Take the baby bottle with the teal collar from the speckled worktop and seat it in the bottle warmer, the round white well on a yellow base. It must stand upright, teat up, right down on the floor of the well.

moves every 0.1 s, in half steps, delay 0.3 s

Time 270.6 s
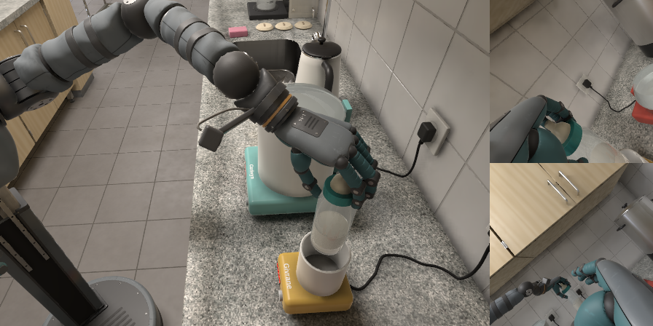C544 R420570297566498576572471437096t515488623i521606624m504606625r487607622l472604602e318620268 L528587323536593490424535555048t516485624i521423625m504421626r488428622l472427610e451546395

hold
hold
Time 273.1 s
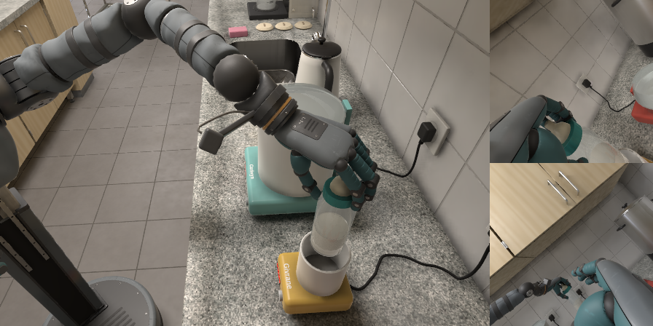C544 R420570297566498576572470437096t515488623i521606624m504606625r487607622l472604602e318620268 L528590323536593490424535555048t516485624i521423625m504421626r488428622l472427610e451547394

L496568499i499512498
L496556501e508516483
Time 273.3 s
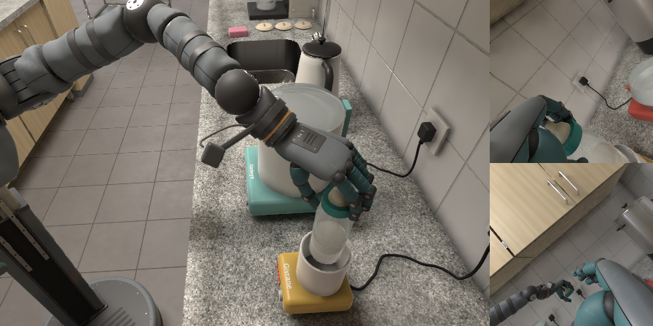C544 R420570297566498575572471437096t515488623i521606624m504606625r487607622l472604602e318620268 L528597323536593490424535555048t516485624i521423625m504421626r488428622l472427610e452549394

L496540501
L494526499
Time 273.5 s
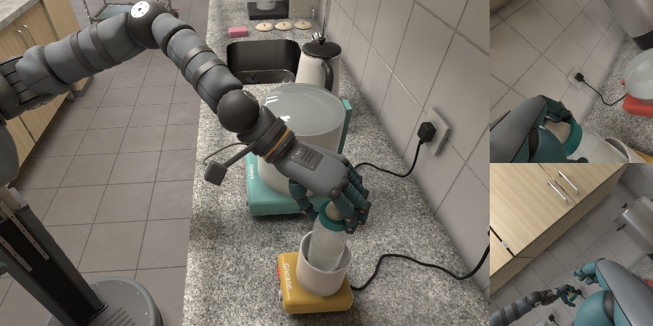C544 R420570297566498575572471437096t515488623i521606624m504606625r487607622l472604602e318620268 L528605322536593490424535555048t516485624i521423625m504421626r488428622l472427610e453552393

L494518501
L496512501
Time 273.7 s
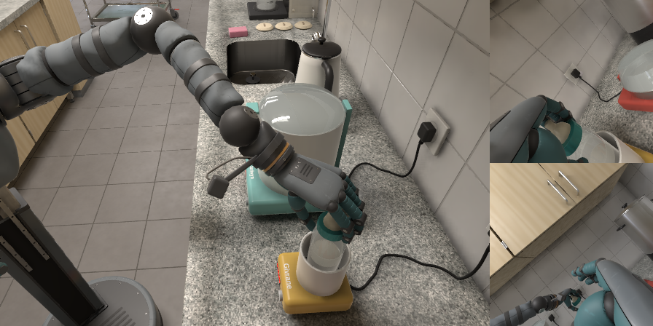C544 R420570297566498575572471437096t515488623i521606624m504606625r487607622l472604602e318620268 L528611322536593490424535555048t516485624i521423625m504422626r488428622l472427610e454553392

L496506499
L496504499
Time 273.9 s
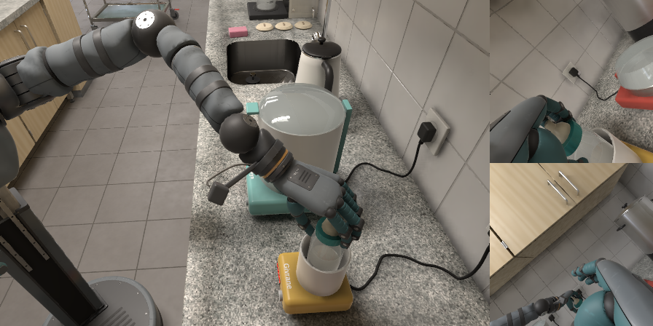C544 R420570297566498575572470437096t515488623i521606624m504606625r487607622l472604602e318620268 L528612323536593490424535555048t516485624i521423625m504422626r488428622l472427610e454554392

hold
hold
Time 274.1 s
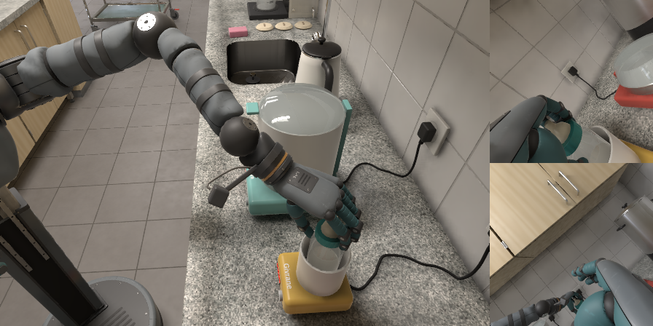C544 R420570297566498576572470437096t515488623i521606624m504606625r487607622l472604602e318620268 L528613322536593490424535555048t516485624i521423625m504422626r488428622l472427610e454555392

hold
hold
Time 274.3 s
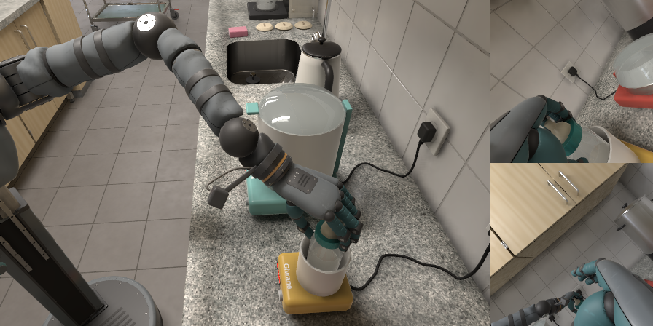C544 R419570297566498575572470437096t515488623i521606624m504606625r487607622l472604602e318620268 L528613322536593490424535555048t516485624i521423625m504421626r488428622l472427610e454555392

L498498502t500484498i500509499m500506499
L498496502t500495500i500503500m500502500
